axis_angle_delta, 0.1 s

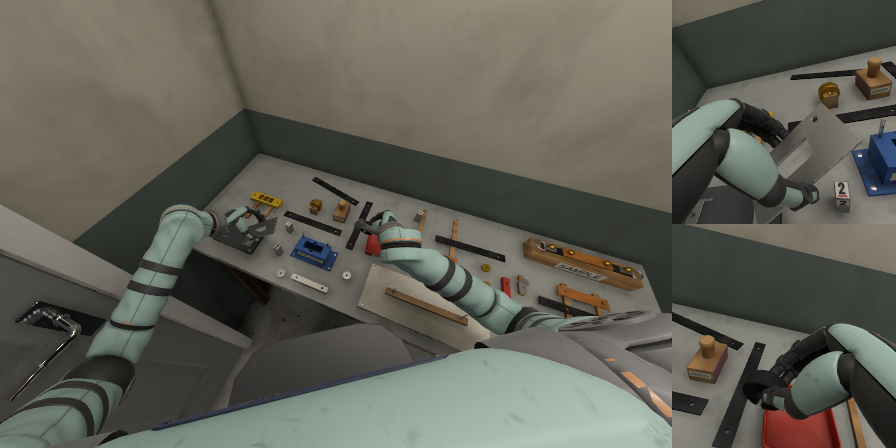R 403 -182 137, 43 35 -83, 67 -74 3, 10, tips 13 28 104, 18 50 105, 5 51 105. L 473 126 112, -12 -48 -87, -97 24 0, 51, tips 13 -8 105, 17 -71 105, 3 -71 105. Base. Head -12 53. Camera 76 -15 644, 57 -12 -81, -20 -98 0

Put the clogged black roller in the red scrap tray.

right position: -0.5 -4.8 -0.9; rotation: 0.65 -0.65 -0.39 7.8; gripper: 0.0; thumb: 0.5 3.6 -2.1; index: -0.3 -2.6 -1.4; middle: -0.1 -1.3 -0.7
left position: 0.0 0.0 0.0; gripper: 3.6; thumb: 0.0 -1.9 -0.2; index: 0.0 1.2 -0.1; middle: 0.0 0.8 -0.1
base: 0.0 0.0 0.0
